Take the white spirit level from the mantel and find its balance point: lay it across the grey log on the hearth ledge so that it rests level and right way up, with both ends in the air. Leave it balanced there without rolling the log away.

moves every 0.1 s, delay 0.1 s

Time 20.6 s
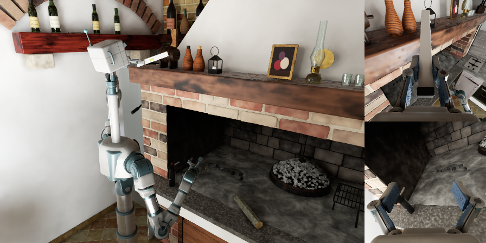C519 R530696603536507593586537464096e467746512 L440535644599512507507500400021e380596680

B492464496
B494471497
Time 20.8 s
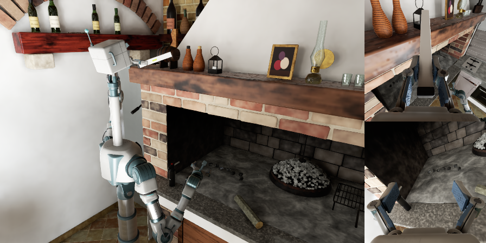C519 R534696593537507593585537463096e470746504 L444535635599512507507500400021e384596673

B496479498
B497487499
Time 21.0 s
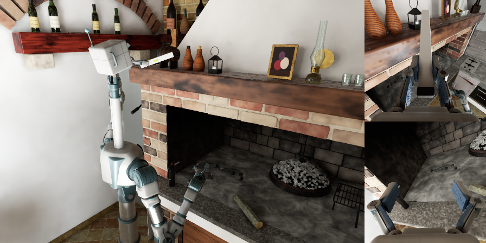C519 R536696587537507593585537463096e472746500 L446535630599512506506500400021e386597669

B499494499
B500494499
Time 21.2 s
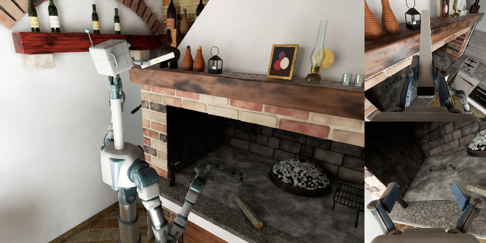C519 R537696585537507593585537463096e472746498 L447535628599512506506500400021e386597667

B501487498
B502477497
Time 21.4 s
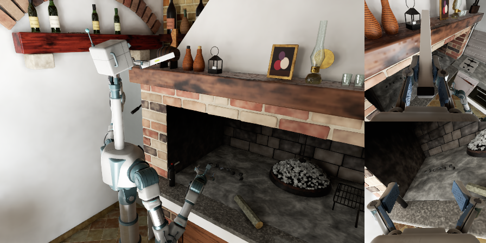C519 R537696586537507593585536463096e472746498 L446535629599512506506500400021e387597667

B503467496
B504458495
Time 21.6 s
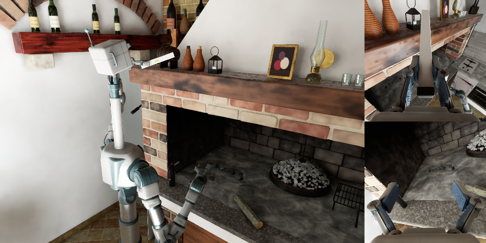C519 R539695583538508592585536462096e477746490 L447535628599512505505499400021e394596659

B504451494
B504446494
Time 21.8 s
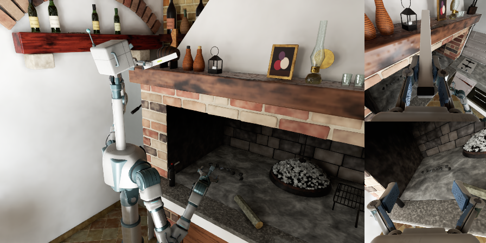C519 R546695573539508592585536461096e483745480 L455535618599512504504499400021e402595650

B505441493
B505438492
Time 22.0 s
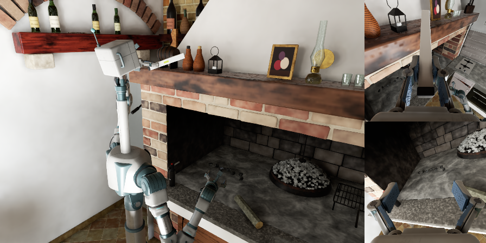C519 R555696560540507591584537460096e490745469 L466535604599512503503500400021e411595639

B505436492
B505434491
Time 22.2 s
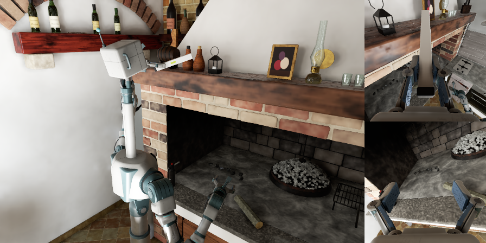C519 R564696546541507591584537460096e498745457 L476535592599512502502500400021e420595629

B506433491
B506433492
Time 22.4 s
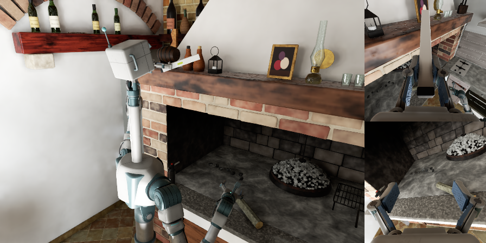C519 R573696533542507590583536458096e506746445 L485535581599512501501500400021e430596618

B505435492
B505437492
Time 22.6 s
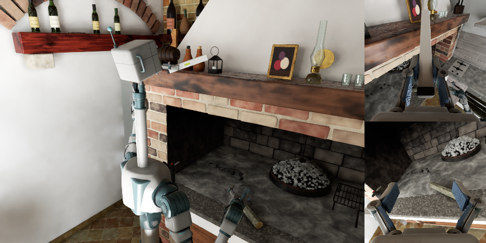C519 R581696520543507590583536457096e513746433 L494535569599512500500500400021e440596607

B505442492
B504448493
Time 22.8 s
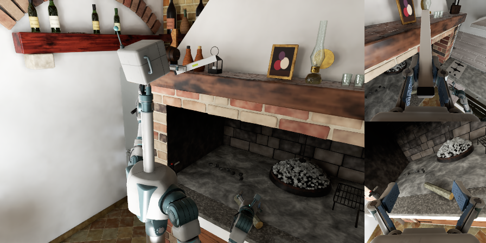C519 R588696510544507590582537457096e517746427 L501535559599512499499500400021e444596601

B503455494
B503462495
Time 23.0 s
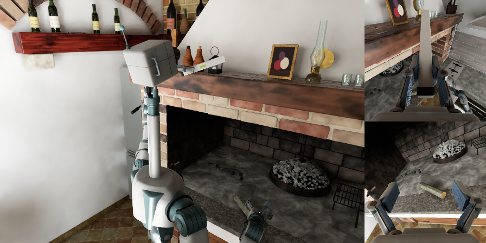C519 R597696495545507589582537456096e525746412 L511535545599513497497500400021e455596588

B503470497
B502479498
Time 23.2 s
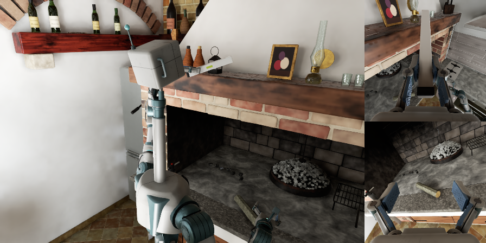C519 R601696488546507589581537455096e529746406 L515535538599512497497500400021e459596583

B501488498
hold
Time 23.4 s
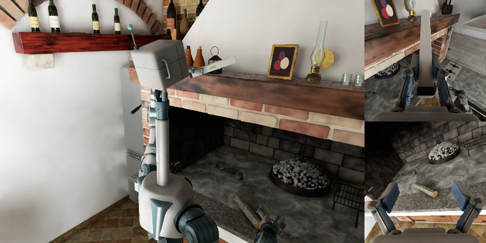C519 R603696484546507589581537455096e530746404 L518535535599512497497500400021e461597581

hold
hold
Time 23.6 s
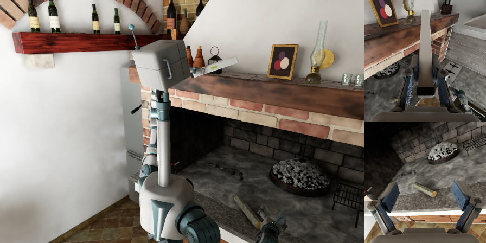C519 R603696484546507589581537455096e530746404 L517535536599512496496500400021e461597581

hold
hold
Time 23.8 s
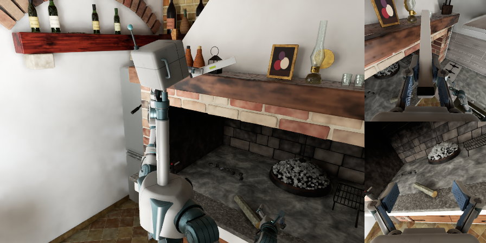C519 R602695486546507588581536455096e530746404 L516535538599512496496499400021e461596580

hold
hold
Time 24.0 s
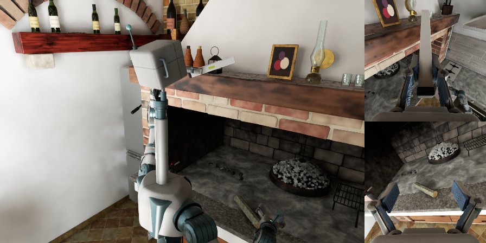C519 R602695486546507589581536455096e530746403 L516535538599512496496499400021e462596579

hold
hold
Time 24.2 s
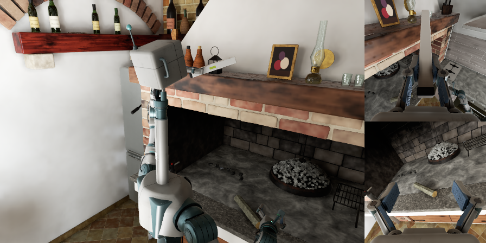C519 R603696485546507588581536455096e530746403 L517535536599512496496500400021e462596579

hold
L501505503
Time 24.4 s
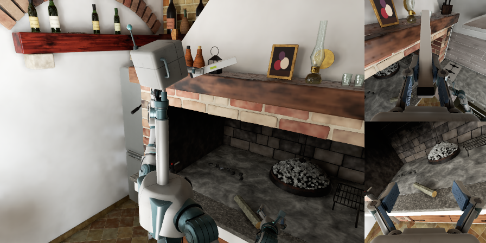C519 R603696485546507588581537455096e530746403 L517535536599512496496500400021e462596579

L504513506500499500500
L509522510500499501500
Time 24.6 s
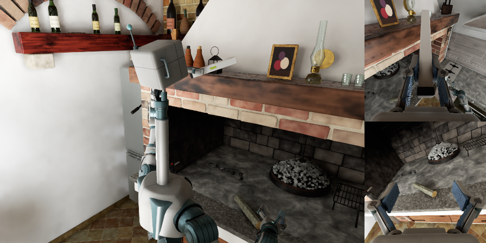C519 R603696485546507588581536455096e530746403 L518537536599512497497500400021e462598582

L513530512500499502500
L516537515499499502500
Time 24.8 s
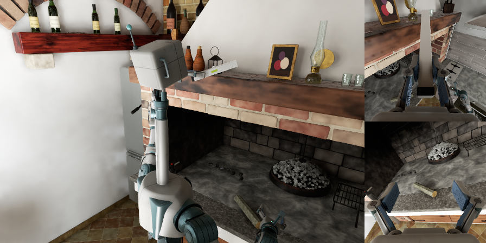C519 R603696485546507588581536455096e530746403 L521543539599513498498500400021e463602587

L518542517499498502500
L519545518500498503500
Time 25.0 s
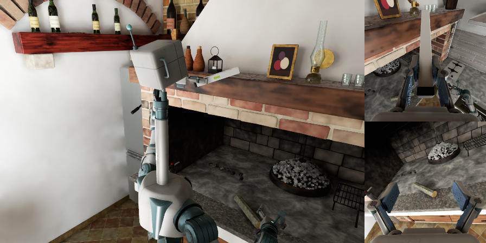C519 R603696485546507588581536455096e530746403 L525551542599514499499499400021e464608593

L519545517500498503500
L519545517500498503500
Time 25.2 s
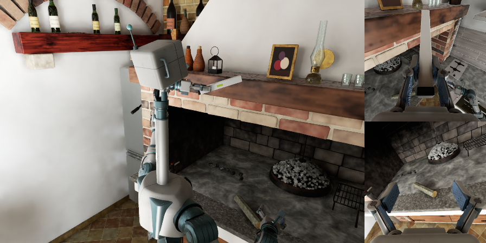C519 R603696485546507588581536455096e530746403 L530562546599516500500499400021e464614598

L520545517500499503500
L520544516500499503500
